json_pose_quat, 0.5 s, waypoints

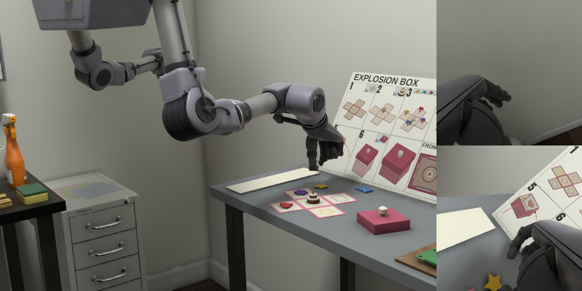R 412 -339 51, 0 0 -100, 97 23 0, 22, tips 15 21 108, 23 71 109, 5 44 74, -11 40 66, -27 37 60. L 592 425 107, 0 0 -100, -100 0 0, 96, tips 15 12 123, 26 -105 124, 5 -106 125, -16 -106 122, -40 -102 103. Base. Camera -744 -1241 478, 65 72 -24, 73 -68 -5
{"right": {"position": [0.412, -0.339, 0.051], "rotation": [0.001, -0.618, -0.786, 0.001], "gripper": 0.022, "thumb": [0.015, 0.021, 0.108], "index": [0.023, 0.071, 0.109], "middle": [0.005, 0.044, 0.074], "ring": [-0.011, 0.040, 0.066], "little": [-0.027, 0.037, 0.060]}, "left": {"position": [0.592, 0.425, 0.107], "rotation": [0.000, -0.707, 0.707, 0.000], "gripper": 0.096, "thumb": [0.015, 0.012, 0.123], "index": [0.026, -0.105, 0.124], "middle": [0.005, -0.106, 0.125], "ring": [-0.016, -0.106, 0.122], "little": [-0.040, -0.102, 0.103]}, "base": [0.000, 0.000, 0.000]}

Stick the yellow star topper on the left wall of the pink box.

{"right": {"position": [0.412, -0.340, 0.000], "rotation": [-0.003, -0.622, -0.783, 0.002], "ring": [-0.011, 0.040, 0.065], "little": [-0.027, 0.037, 0.059]}}
